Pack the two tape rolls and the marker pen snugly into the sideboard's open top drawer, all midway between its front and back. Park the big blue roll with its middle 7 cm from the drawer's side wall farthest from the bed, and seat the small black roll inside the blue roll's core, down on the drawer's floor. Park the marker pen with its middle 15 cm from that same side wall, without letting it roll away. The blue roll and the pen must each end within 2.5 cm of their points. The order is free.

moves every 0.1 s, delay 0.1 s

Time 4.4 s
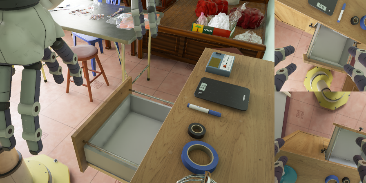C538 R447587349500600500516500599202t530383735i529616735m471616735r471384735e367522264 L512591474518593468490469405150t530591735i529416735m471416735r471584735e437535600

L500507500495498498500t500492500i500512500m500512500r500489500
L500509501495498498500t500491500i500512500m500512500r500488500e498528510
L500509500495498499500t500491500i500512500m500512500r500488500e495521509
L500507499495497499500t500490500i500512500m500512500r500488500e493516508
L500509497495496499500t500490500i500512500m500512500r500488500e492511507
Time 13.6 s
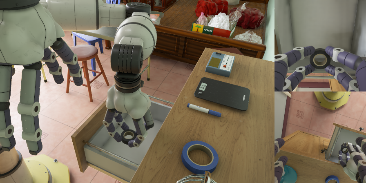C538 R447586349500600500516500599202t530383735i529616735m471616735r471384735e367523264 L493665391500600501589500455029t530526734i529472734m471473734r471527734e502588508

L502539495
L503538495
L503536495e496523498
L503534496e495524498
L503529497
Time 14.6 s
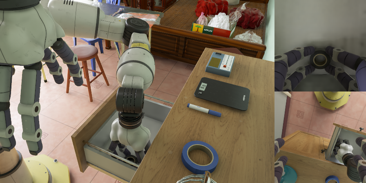C538 R447587349500600500516500599202t530383735i529616735m471616735r471384735e368522264 L495699388499600500589501455029t530526734i529472734m471473734r471527734e499606505

hold
hold
Lt499496498i501506498m501506498r501495498
Lt500499500i500501500m500501500r500499500
Lt500502500i500498500m500498500r500502500
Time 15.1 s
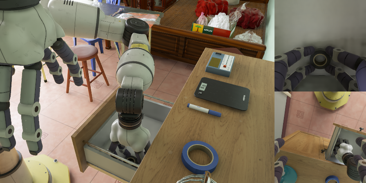C538 R447587349500600500516500599202t530383735i529616735m471616735r471384735e368522264 L495700388500600500589500455030t530527734i529472734m471473734r471527734e499606506

Lt500504500i500496500m500496500r500504500
Lt500511500i500489500m500489500r500511500
Lt499525500i500475500m500475500r500525500
Lt499539499i500460499m500460499r500533500
Lt499542498i500448496m500448496r500537500
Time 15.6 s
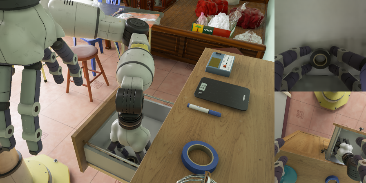C538 R447587349500600500516500599202t530383735i529616735m471616735r471384735e368522264 L495700388500600500589500455065t530546735i529455734m471456735r471545734e499606506

Lt500535499i500445494m500445494r500540499
Lt500522500i500474499m500473499r500539498
Lt500510501i500496502m500495502r500532497
Li500509504m500508504r500507500
Lm500507502r500494501
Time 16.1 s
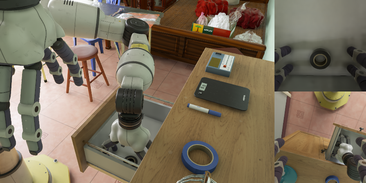C538 R447587349500600500516500599202t530383735i529616735m471616735r471384735e368522264 L495700388500600500589500455157t529590734i529408733m471407734r471601733e499606506

Lr500489502
L500495500
L499485500
L497474502
L493464506
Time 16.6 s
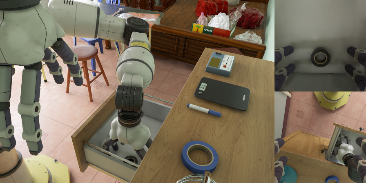C538 R447587349500600500516500599202t530383735i529616735m471616735r471384735e368522264 L494694388500600499589500455154t529590734i529410735m471410734r471590735e499604506

L489458509
L486452511
L489449510e504473505
L496447508
L501447505
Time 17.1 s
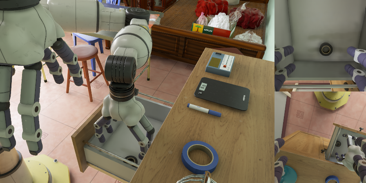C538 R447587349500600500516500599202t530383735i529616735m471616735r471384735e368522264 L489670393502600498589498455154t529590734i529410735m471410734r471590735e501594511

L503445504
L506445505
L511447505
L522455506
L537467507
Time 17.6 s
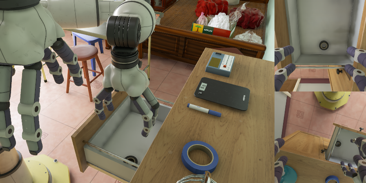C538 R447587349500600500516500599202t530383735i529616735m471616735r471384735e368523264 L493641396500600499589499455154t529590734i529410735m471410734r471590735e502581512

L548482507
L553494507
L555500507e500495500
L556501506e500494499
L556501506
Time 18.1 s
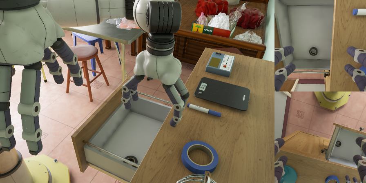C538 R447587349500600500516500599202t530383735i529616735m471616735r471384735e368522264 L519634400497600500589502454154t529590734i529410735m471410734r471590735e501576514

L555501507500499497500
L556502507
L556501506
L554501506
L551502506
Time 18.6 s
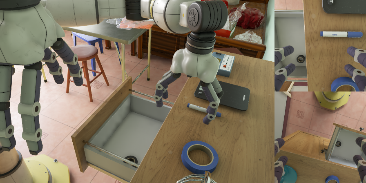C538 R447587349500600500516500599202t530383735i529616735m471616735r471384735e368522264 L549634404496600500589503455154t529590734i529410735m471410734r471590735e502575508

L543502505
L531501504
L519500502
L508500501
hold
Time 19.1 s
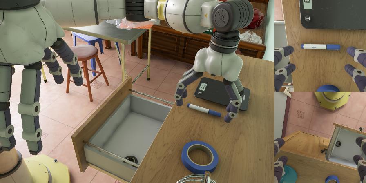C538 R447587349500600500516500599202t530383735i529616735m471616735r471384735e368522264 L567635406498600500589502455154t529590734i529410735m471410734r471590735e502573501

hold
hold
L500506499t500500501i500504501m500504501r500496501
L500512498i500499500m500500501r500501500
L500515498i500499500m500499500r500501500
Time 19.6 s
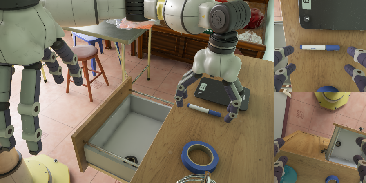C538 R447586349500600500516500599202t530383735i529616735m471616735r471384735e368522264 L567636406500600500589500455152t529590735i529412735m471412735r471588735e502574502

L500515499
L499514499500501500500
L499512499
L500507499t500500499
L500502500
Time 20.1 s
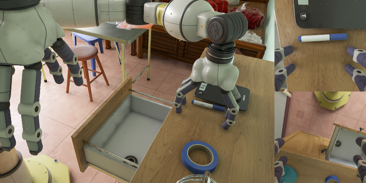C538 R447587349500600500516500599202t530383735i529616735m471616735r471384735e368522264 L566644405500600500589500454154t529590735i529411735m471410734r471590735e502577502

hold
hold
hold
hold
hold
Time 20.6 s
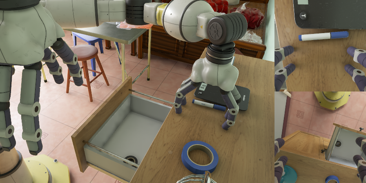C538 R447587349500600500516500599202t530383735i529616735m471616735r471384735e368522264 L566644405500600500589500454154t529590734i529411735m471410734r471590735e502578502

hold
hold
L500492500
L500484500
L502479501
L505480504500499500500
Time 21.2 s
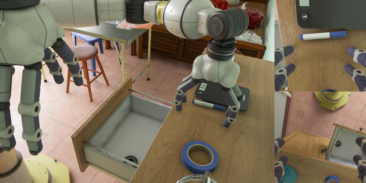C538 R447587349500600500516500599202t530383735i529616735m471616735r471384735e368522264 L566639405500600500589500454154t529590734i529410735m471410734r471590735e503576502

L512488512500496500500
L518497519500493500500
L516505517500494500500
L511510510500496500500
L505513504
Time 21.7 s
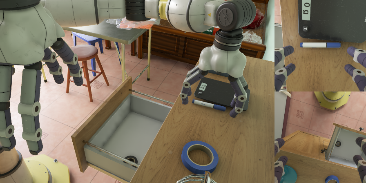C538 R447587349500600500516500599202t530383735i529616735m471616735r471384735e368522264 L573636412499600500592501462154t529590734i529410735m471410734r471590735e502574503

L501515501
L500515500
L500513500
L500507500
hold
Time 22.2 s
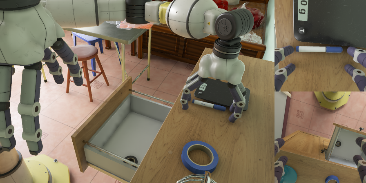C538 R447587349500600500516500599202t530383735i529616735m471616735r471384735e368522264 L574644412500600500593500463154t529590734i529410735m471410734r471590735e502577504

hold
Lt500500501
Lt500494501i500505500m500506500r500494500
Lt500488500i500511500m500513500r500488500
Li500511500m500513500
Lt500493500i500511500m500513500r500488500
Lt500496500i500511500m500511500r500488500
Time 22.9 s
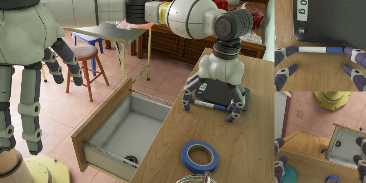C538 R447587349500600500516500599202t530383735i529616735m471616735r471384735e368522264 L574644412500600500593500463133t529579734i529420735m471422734r471580735e502577504

Lt500508500i500499500m500506500r500495500
Lm500504500r500495500
Lt500499500i500503500m500503500
Lt500490500i500511500m500509500r500492500
Lt500486500i500516499m500513499r500487499
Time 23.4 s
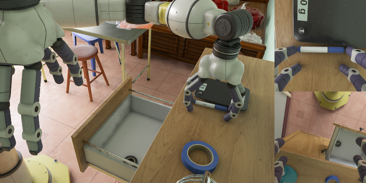C538 R447587349500600500516500599202t530383735i529616735m471616735r471384735e368522264 L574644412500600500593500463138t529585735i529421735m471431734r471571735e502577504

Li500515499
Lt500488500i500517499m500509499r500490499
L500499500i500516500m500505500r500495500
L500495500
L499490500
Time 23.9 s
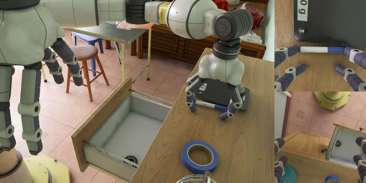C538 R447587349500600500516500599202t530383735i529616735m471616735r471384735e368522264 L574644412500600500593500463130t529580734i529425734m471445733r471556734e502577504

L496481499
L490475499t500490500i500515499m500499500r500501500
L474479498500501500500m500498500r500502500
L457490496500502500500i500514499
L449498495t500491500i500513500
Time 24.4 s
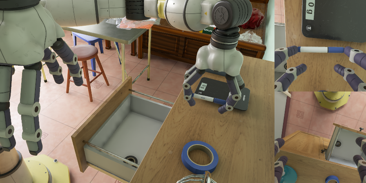C538 R447587349500600500516500599202t530383735i529616735m471616735r471384735e368522264 L566634412501600499592499462130t529580734i529424734m471445733r471556734e502574510

Re500500501 L446500495501502502500t500490500i500515500e498501519
L446501495t500489500i500516500m500501500r500499500
L445501495500502503500r500498500
L447501496500502503500m500502500
L445501495500502504500i500517500
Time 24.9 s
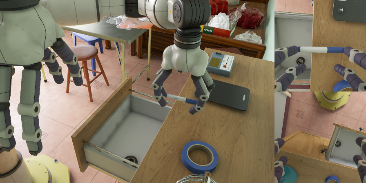C538 R447587349500600500516500599202t530383735i529616735m471616735r471384735e367522264 L539633409504600500591497459130t529579734i529424734m471445733r471556734e501575519

L445502495501502504500
L445502495501502504500t500490500i500516500m500499500r500501500
L447504495500503504500
L449510494t500491500i500514500m500498500r500502500
L457525494e501509497
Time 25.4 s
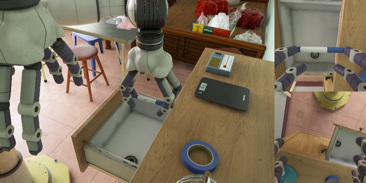C538 R447587349500600500516500599202t530383735i529616735m471616735r471384735e367522264 L509634407503600499590497456130t529579734i529424734m471446733r471556734e500577522

Re500501500 L469539495501501503500i500515500r500501500
L482550496t500490500i500516500m500501500r500499500e499524500
L493550496i500517500e498528502
L496558498t500489500m500502500r500498500e498529502
L499557497e498524501
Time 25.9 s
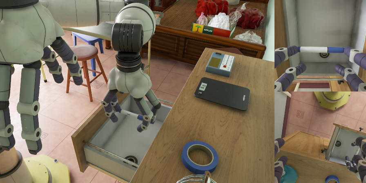C538 R447586349500600500516500599202t530383735i529616735m471616735r471384735e368522264 L494658404501600500589499455130t529579734i529424734m471445733r471556734e500588521

L501550497r500499500
L503545496t500490500i500516500m500499500
L507540494i500515500r500501500
L510538493t500491500r500502500
L511535493m500499500
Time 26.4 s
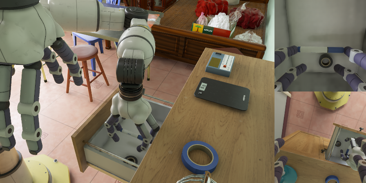C538 R447587349500600500516500599202t530383735i529616735m471616735r471384735e368522264 L496681402500600501589501455130t529579734i529424734m471446733r471555734e499597519

L510534493
L507528496t500490500i500516500r500499500
L503520499m500501500
L500514500i500517500
L499511500r500499500
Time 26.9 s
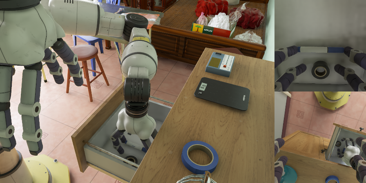C538 R447586349500600500516500599202t530383735i529616735m471616735r471384735e368522264 L500698399499600501589501455130t529579734i529424734m471445733r471556734e498605516

L500506500
hold
hold
Li500515500m500499501r500501501
Lt500493500i500511500m500499500r500501500
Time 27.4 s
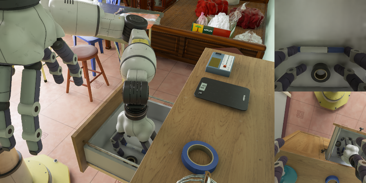C538 R447587349500600500516500599202t530383735i529616735m471616735r471384735e368522264 L500700399500600500589500455130t529579734i529424734m471446733r471556734e498606517

Lt500498500i500504500m500500499
Lt500501500i500499500m500500499
Lt500503500i500497500m500497500r500503500
Lt500505500i500495500m500494500r500505500
Lt500514500i500484500m500472501r500528501
Lt500510500i500484500m500471501r500527501
Lt500503500i500490500r500526500
Lt500494500i500502500r500513499
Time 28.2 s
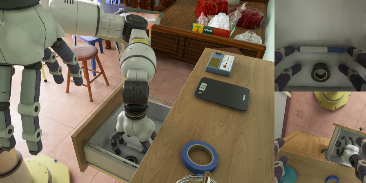C538 R447587349500600500516500599202t530383735i529616735m471616735r471384735e368522264 L500700399500600500589500455157t529592734i529410735m471423735r471577735e498606517

Li500507500m500497500r500505499
L500499500m500498500r500499500
L500490500
L499480500
L495468503e503483504
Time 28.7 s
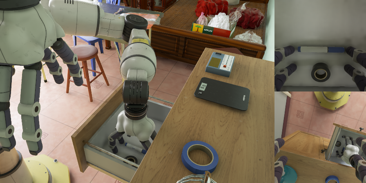C538 R447587349500600500516500599202t530383735i529616735m471616735r471384735e368522264 L500699399500600500589500455148t529586734i529413734m471414734r471587734e498605517

L491462506r500499500
L488455509
L486451510
L492448507
L498446504
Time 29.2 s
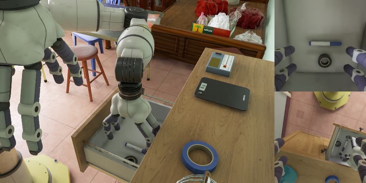C538 R447587349500600500516500599202t530383735i529616735m471616735r471384735e368523264 L495676403502600499589498455148t529587734i529414734m471414734r471586734e499595522

L501446502e503475497
L502446502e503473496
L505446499e503474492
L510451494e504478485
L522460483e505479477
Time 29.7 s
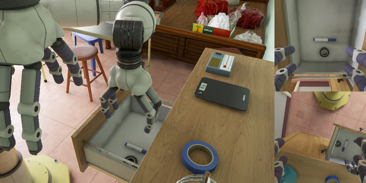C538 R447587349500600500516500599202t530383735i529616735m471616735r471384735e368522264 L495647404501600499589499455147t529587734i529414734m471414734r471586734e500582522

L532474473
L539486466
L540497464
L540502464
L541502463
